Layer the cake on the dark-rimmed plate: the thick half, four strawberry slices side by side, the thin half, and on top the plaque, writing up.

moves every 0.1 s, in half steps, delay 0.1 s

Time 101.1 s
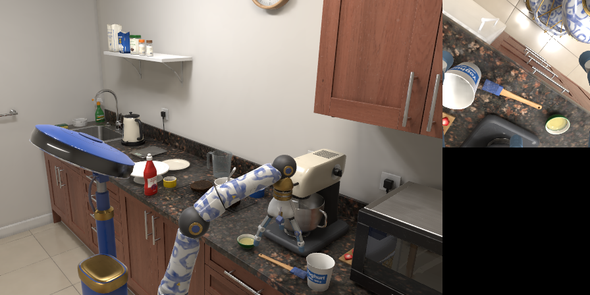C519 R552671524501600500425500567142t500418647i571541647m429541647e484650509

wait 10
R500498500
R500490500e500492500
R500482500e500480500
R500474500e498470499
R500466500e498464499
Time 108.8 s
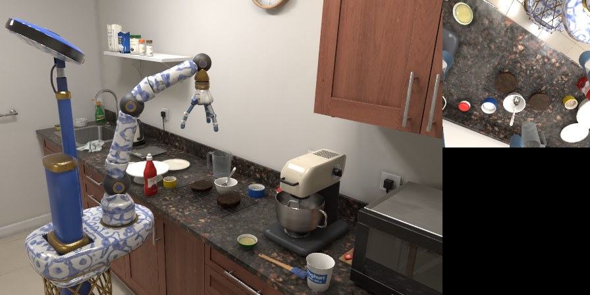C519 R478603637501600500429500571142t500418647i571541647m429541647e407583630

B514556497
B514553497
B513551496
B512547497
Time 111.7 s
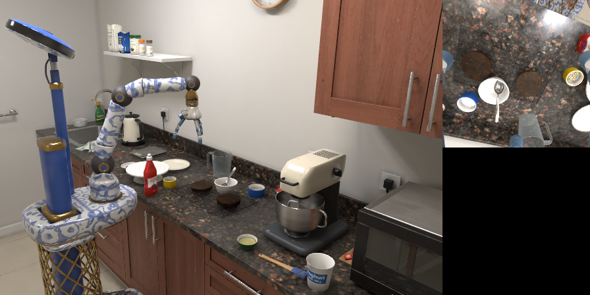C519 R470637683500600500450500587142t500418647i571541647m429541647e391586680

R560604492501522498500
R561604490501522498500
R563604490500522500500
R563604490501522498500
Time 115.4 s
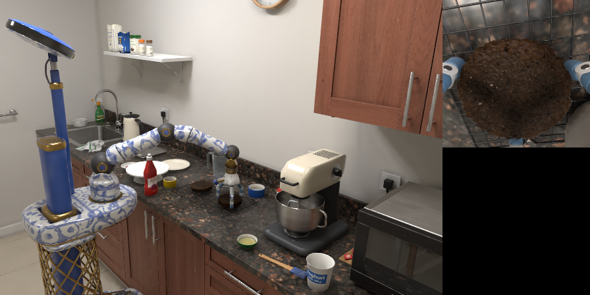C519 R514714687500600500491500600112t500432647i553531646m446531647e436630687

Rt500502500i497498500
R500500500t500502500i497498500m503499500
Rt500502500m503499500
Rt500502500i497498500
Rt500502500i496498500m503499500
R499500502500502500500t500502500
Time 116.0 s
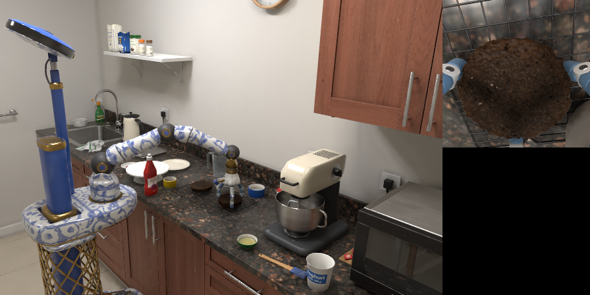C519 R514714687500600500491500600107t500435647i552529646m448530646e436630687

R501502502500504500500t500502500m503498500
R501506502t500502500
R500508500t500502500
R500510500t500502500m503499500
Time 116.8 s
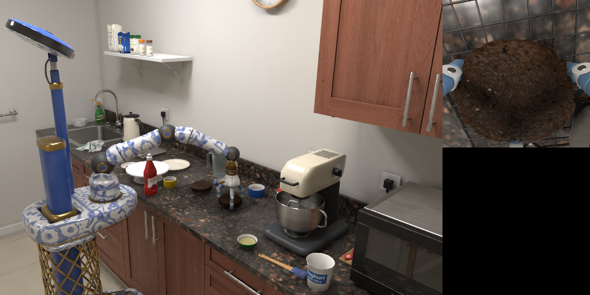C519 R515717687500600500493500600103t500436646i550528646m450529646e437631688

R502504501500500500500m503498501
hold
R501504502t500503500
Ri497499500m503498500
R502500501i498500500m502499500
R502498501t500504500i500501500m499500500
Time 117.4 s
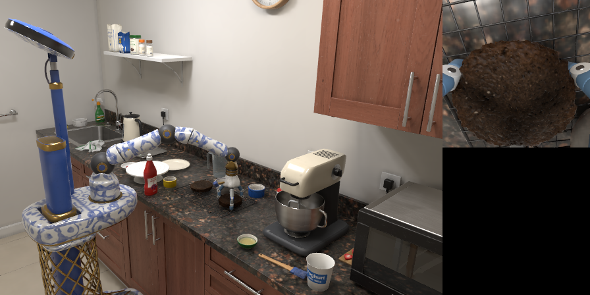C519 R514717687500600500493500600103t500436646i549527647m450529647e437631688

R502494501t500505500i502502500m498501500
R501492502i498500500m502499500
R499492502t500506501i500501500m501499500
R500492500i497499500m503498500
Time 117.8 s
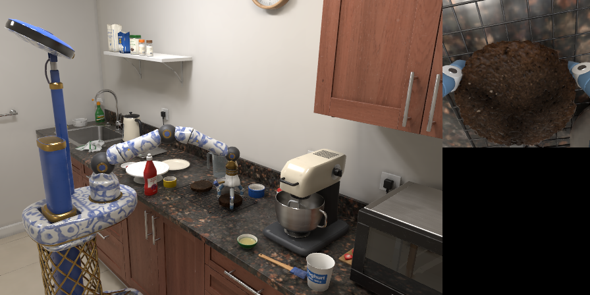C519 R515716687500600500493500600103t500438646i551529646m449530646e436631688

R500492500i497498500
R500492500
hold
R499494498
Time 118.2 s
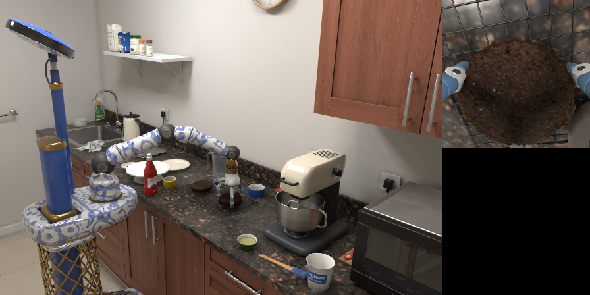C519 R515715687500600500493500600100t500441647i549529646m450529646e436630688

R501488490
R505482481
R507474473
R506466469
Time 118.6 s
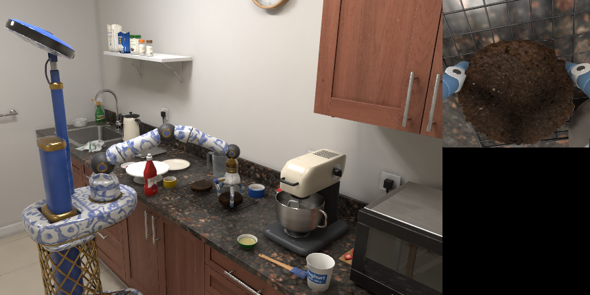C519 R515712684500600500493500600100t500441647i549529646m450529646e436630685

R505450474
R504432486
R501416496
R493410511
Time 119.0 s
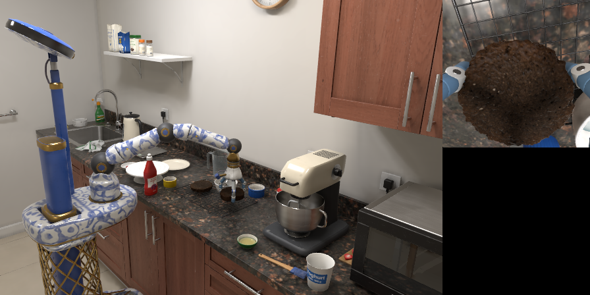C519 R516700680500600500493500600099t500441647i549529646m450529646e435626682

R470428548
R445458587
R432478606e440436562
R429486609e440448562
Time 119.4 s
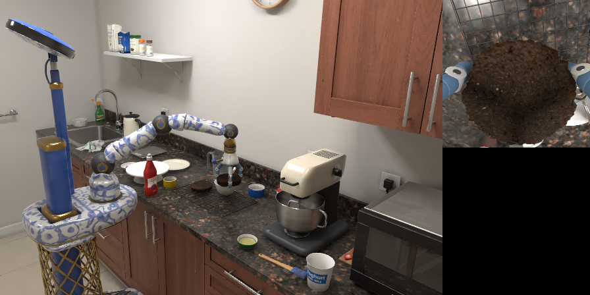C519 R508687693501600500493500600099t500441647i549528646m450529646e425614691

R429492609
R429496609
R431498610
R431500608
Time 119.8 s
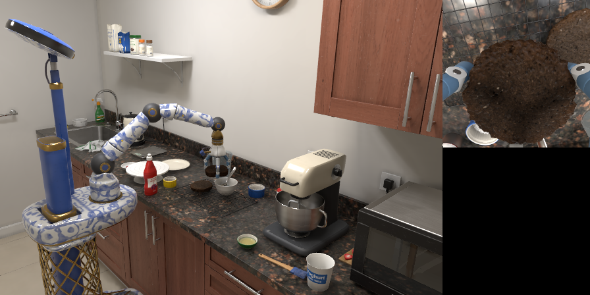C519 R493685717501600500493500600099t500441647i549528646m450529646e413606702

R431504608
R429506607
R431508610
R431508610
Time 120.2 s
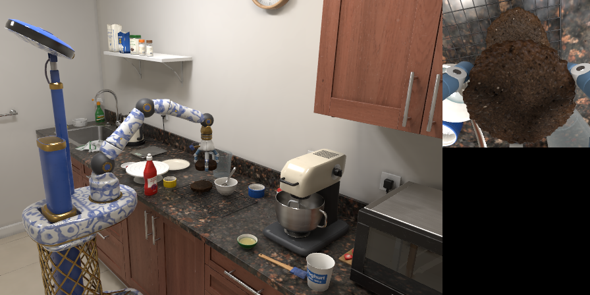C519 R477687740500600500493500600099t500441647i549528646m450529646e404603710

R431508608500500500500e467508547
R431508608e466512549
R431508608
R431508608
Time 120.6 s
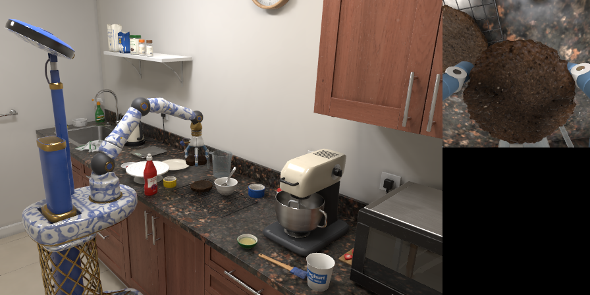C519 R462689764500600500493500600099t500441647i549528646m450529646e397606720

R433508608i499499500
R431510610
R431514608
R434520606
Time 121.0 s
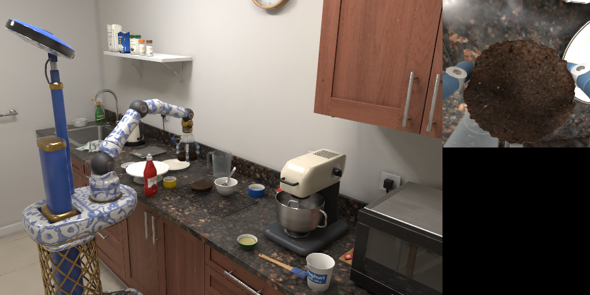C519 R446691788500600500493500600099t500441647i549528646m450529646e392613731

R436530605
R437540601
R445544589
R456542571
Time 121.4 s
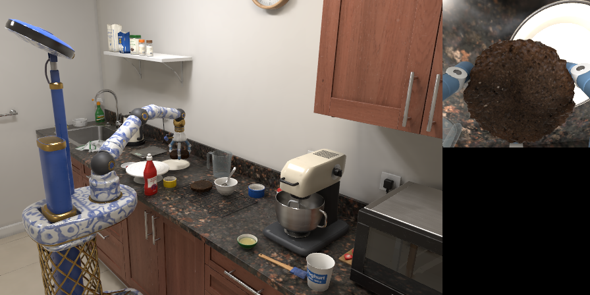C519 R432698811500600499493501600099t500442647i549528646m450529646e390630743

R472532548
R484520529
R492508512
hold
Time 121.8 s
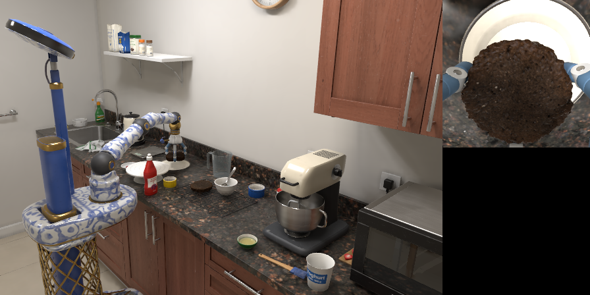C519 R426705820500600500493500600099t500442647i549528646m450529646e390640747

hold
hold
R502508501
R502522501
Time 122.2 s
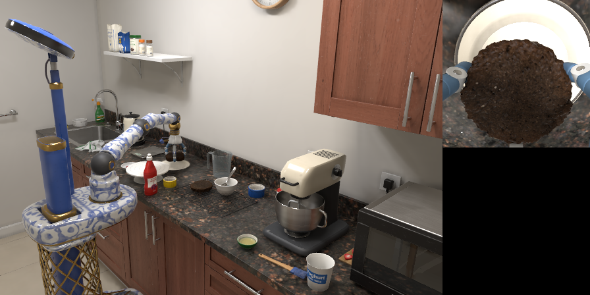C519 R426705820500600500493500600099t500442647i549528646m450529646e390640747

R500536500
R500542500
R500538500
R500532500
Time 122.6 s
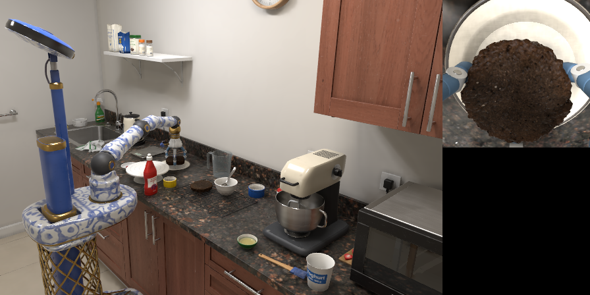C519 R426713820500600500493500600099t500442647i549528646m450529646e390643747

R500524500
R500518500
R500510500
hold
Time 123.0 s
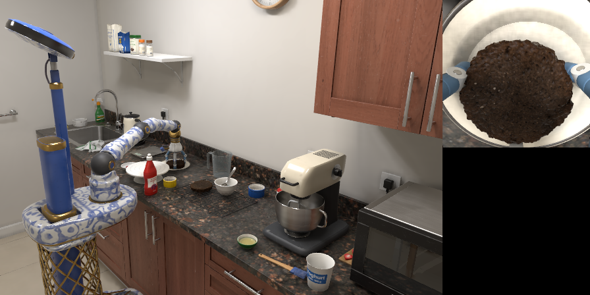C519 R426718820500600501493499600099t500442647i549528646m450529646e390644748

hold
R498498499i498499500
R496494501
R493494504
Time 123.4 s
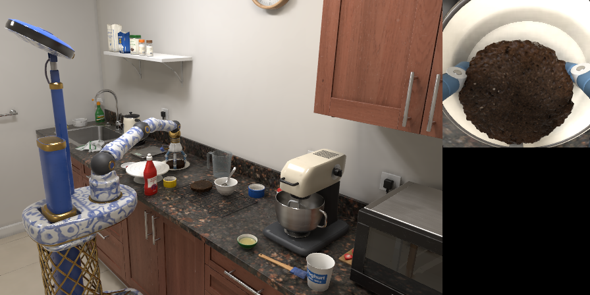C519 R426717821500600501493499600099t500442647i549528646m450529646e390644748

R490496506
R490498508
R490500508
R493504502
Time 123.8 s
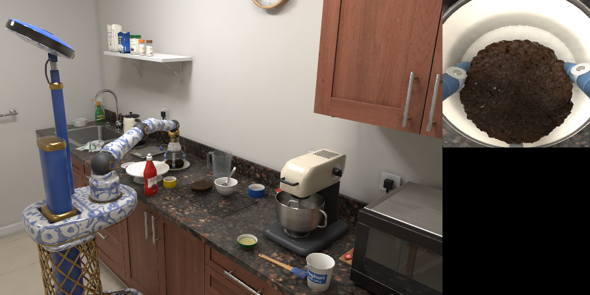C519 R423717822500600500493500600099t500442647i549528646m450529646e389645749

R498504499
R500502500
hold
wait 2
R500498500t500498500i502501501m498501501
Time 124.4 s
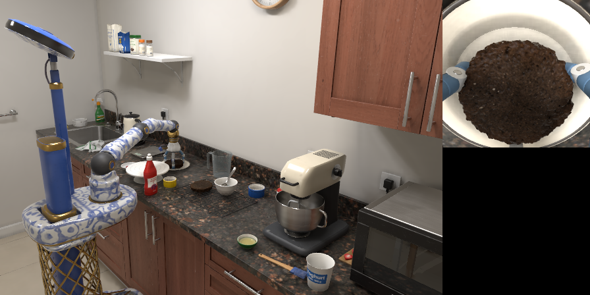C519 R423718822500600501493499600099t500442647i549528646m450528646e389645749

Rt500493500i507504501m493504501
R501498498t500499499i502501500m498501500
R501498498t500495500i505503500m495503500
Rt500492499i508505499m491505499
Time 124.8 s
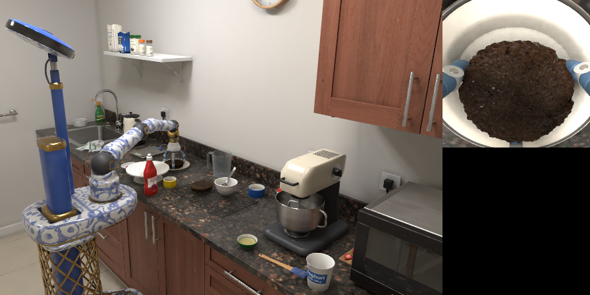C519 R423717822500600500493500600108t500438647i553531647m446531647e389645749

R500498500t500491500m492505500
R500496500
R500496500i504502500
R500494500t500501500i502501500m500500499
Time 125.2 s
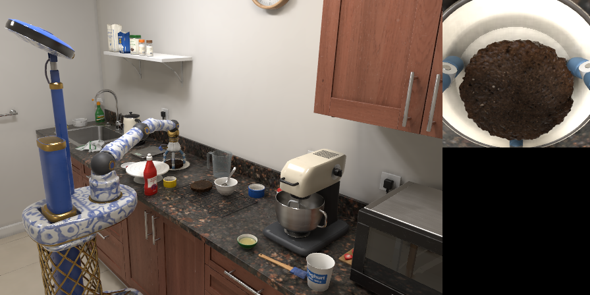C519 R423717822500600500493500600124t500429647i560535647m439535647e389645749

R500484500t500498500i505502500m497502499
R501472498t500506500i498499500m501499500
R501454496t500511500i492496500m506496500
R503438488t500513500i490494500m511494500
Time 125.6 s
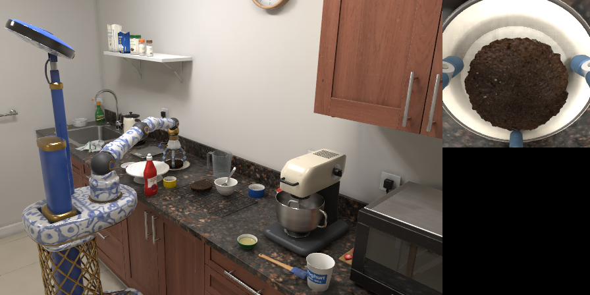C519 R423711822500600500493500600120t500434647i560535647m440534647e389643748

R509430465498504499500i490494500m510494500
R517428438498506499500t500504500i490494500m511494500e478398465
R522438411500506500500t500503500i490494500m511494500
R528454391500506500500t500504500i490494500m511494500
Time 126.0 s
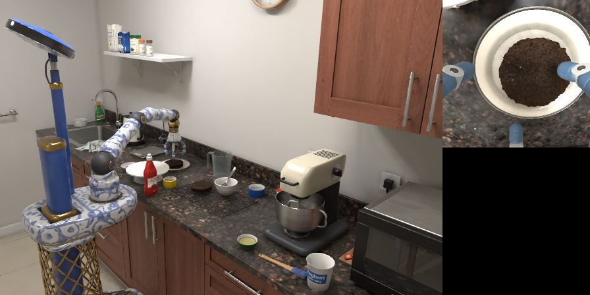C519 R427696810500600501496499600094t500443647i547527647m453527646e386622740

R533468380498506501500t500506500i490494498m511494497
R533476378498506501500t500508500i490494494m510494493
R533482378498508499500t500508500i490494490m510494489
R533482380498508499500t500509498i489494488m510494489
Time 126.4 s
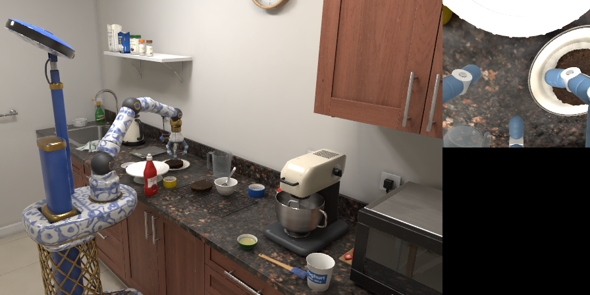C519 R434691784500600501502499600068t500451647i534520641m467519640e384603724

R535482381498506499500t500511493i496498494m504498494
R535482381498506501500t500512490i496498496m504498497
R535482379498506501500t500512489i497499498e494466445
R535482379498506499500t500511496i493496496m507496496
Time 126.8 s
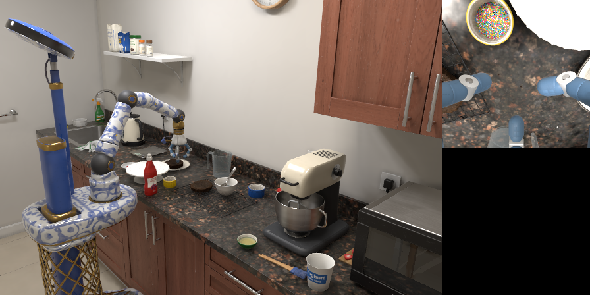C519 R442687758500600501507499600049t500466637i527516634m473516633e383593710

R535482381498508499500t500498501i499499499m500500499
R535482381498508501500t500498499m499500500
R529486379498506501500t500500496i502501501
R519488379498506499500t500504497i496498499m504498499
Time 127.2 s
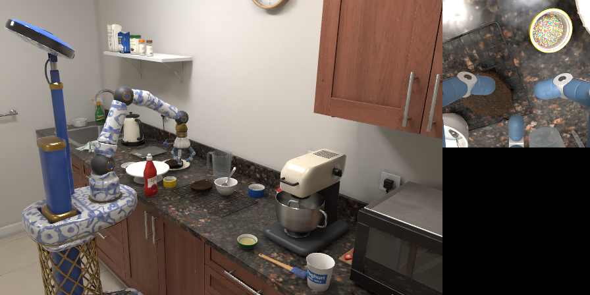C519 R449684731500600501512499599045t500467634i526515632m474515632e383587698

R508494378498506499500t500509497i487493494m513493494
R503502376498506499500t500499500i499500500m501500500
R500512378498506501500t500499500i504502502m495502502
R499518382498506501500t500497500i508504503m492504503
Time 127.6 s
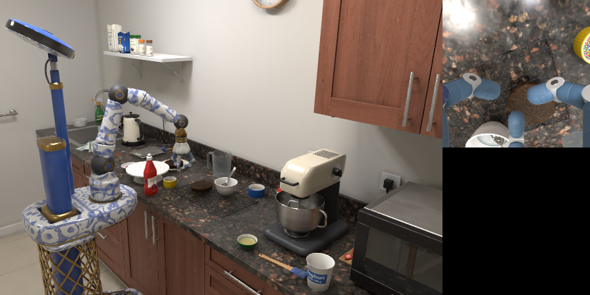C519 R450684704500600501516499599037t500470633i522513631m478513631e380584687

R499518396498506499500
R499516413498506499500
R500512440
R501508465498502499500
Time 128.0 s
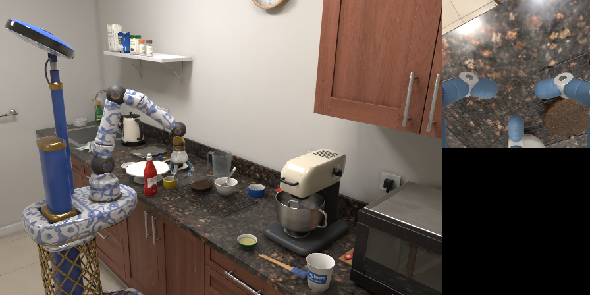C519 R450688685500600500520500598044t500470632i526515633m474515632e381583682

R500504485
hold
hold
hold
B500499500
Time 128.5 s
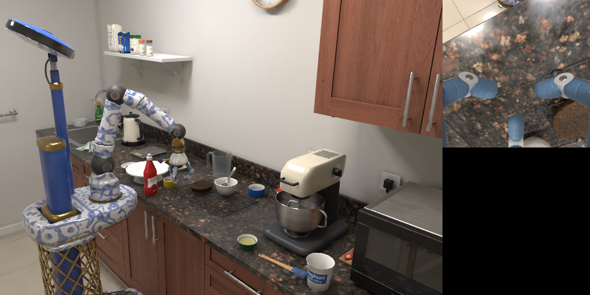C519 R450688683500600500521500598044t500470632i526515633m474515632e381583682

B500497500
R501500498 B500493500
B500489500
B500485500
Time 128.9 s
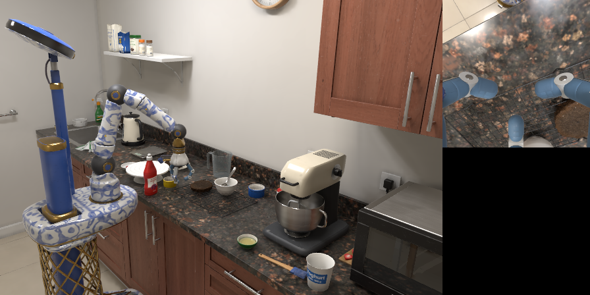C519 R452688681500600500521500598044t500470632i526515633m474515632e383583680

B500482500
B499479500
B499475500
B499471500
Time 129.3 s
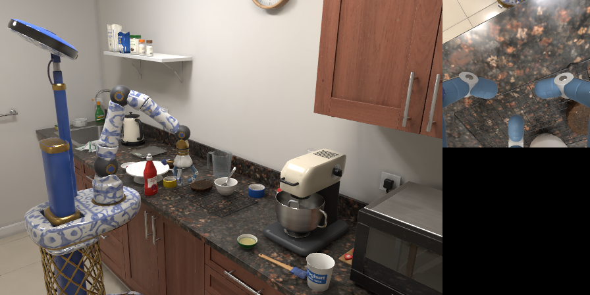C519 R458688674500600500521500598044t500470632i526515633m474515632e389583673

B500468500
B500466500
B499463500
B499460499
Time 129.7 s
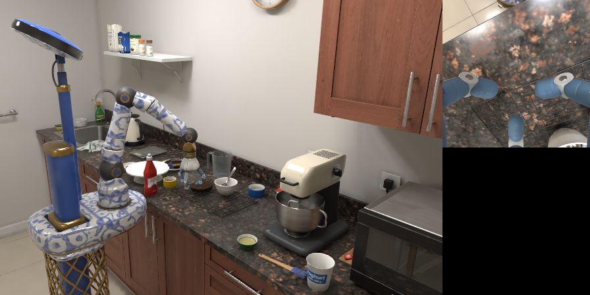C519 R468688663500600500521500598044t500470632i526515633m474515632e399583662

B499457499
B499454500
B499452500
B499450500
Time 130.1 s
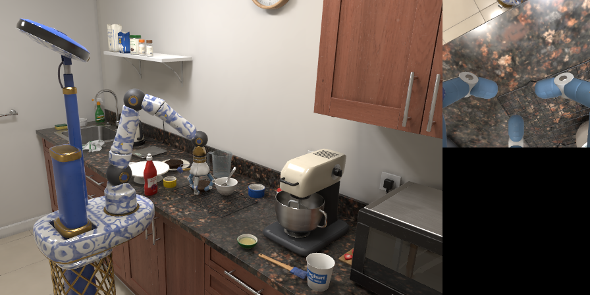C519 R482688648500600500521500598044t500470632i526515633m474515632e412583647

B499448500
B499447500
B499445500
B499444500
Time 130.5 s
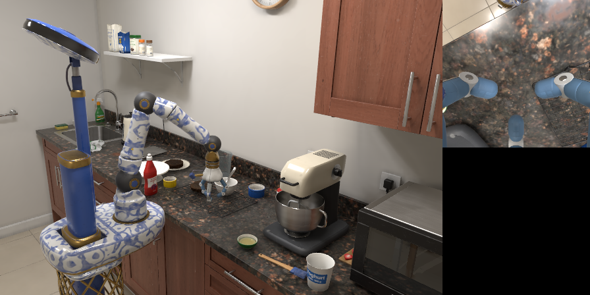C519 R497688631500600500521500598044t500470632i526515633m474515632e428583630

B499443500
B499443499
B499442499
B499442500
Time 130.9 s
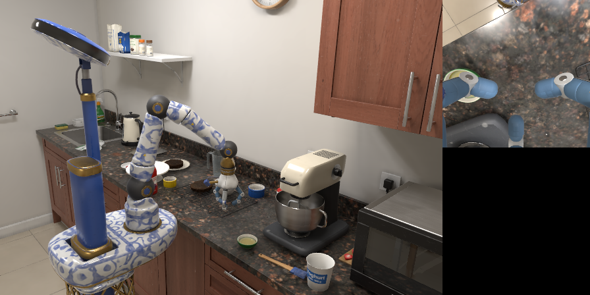C519 R514688612500600500521500598044t500470632i526515633m474515632e445583611

B499441500
B499441500
B499442500
B499443500
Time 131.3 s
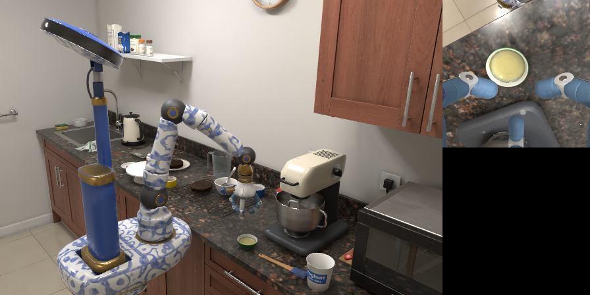C519 R532688593500600500521500598044t500470632i526515633m474515632e462583592

B499444499
B499445499
B499446500
B499448500
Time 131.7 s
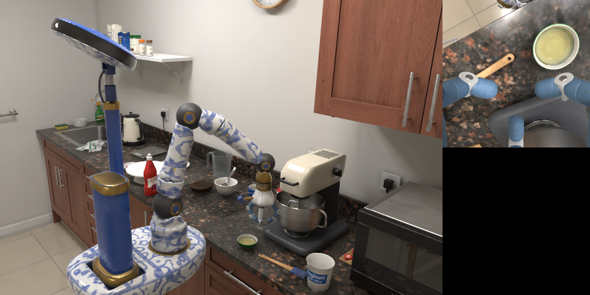C519 R548688575500600500521500598044t500470632i526515633m474515632e478583574

B499450500
B499452500
B500454500
B500456500
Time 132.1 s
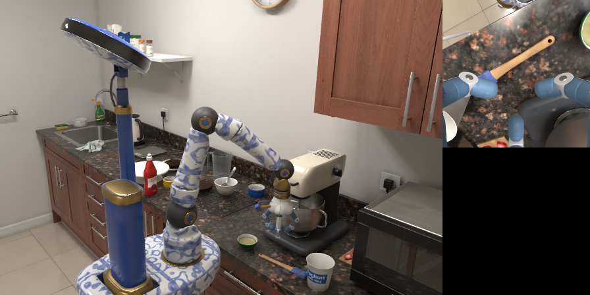C519 R562688559500600500521500598044t500470632i526515633m474515632e492583558

B499459500
B499462500
B499464499
B499467499
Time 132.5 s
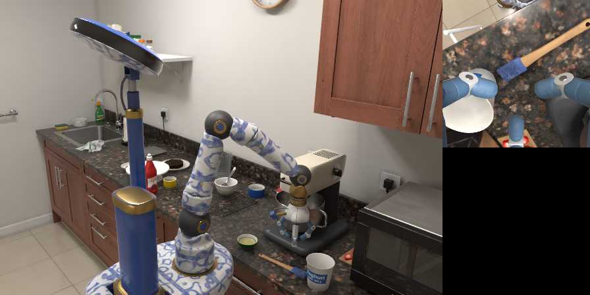C519 R574688547500600500521500598044t500470632i526515633m474515632e504583546

B499471500
B500474500
B500477500
B500481500
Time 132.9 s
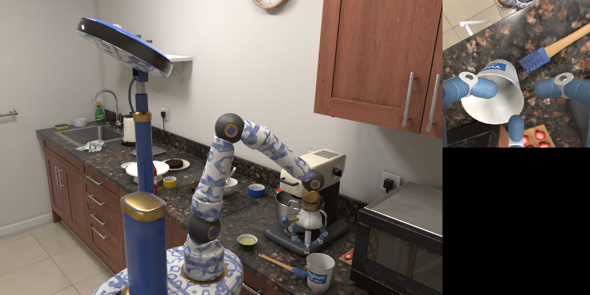C519 R582688538500600500521500598044t500470632i526515633m474515632e512583537

B500485500
B500488500
B500492500
B500495500
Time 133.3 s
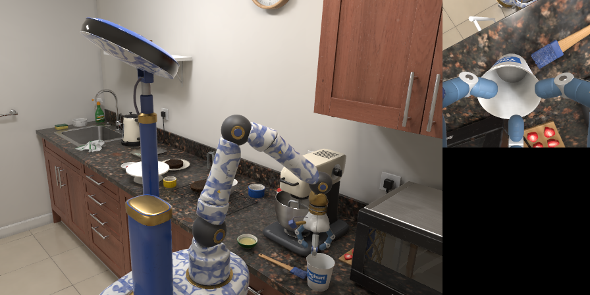C519 R585688534500600500521500598044t500470632i526515633m474515632e515583533

hold
hold
hold
R510500509
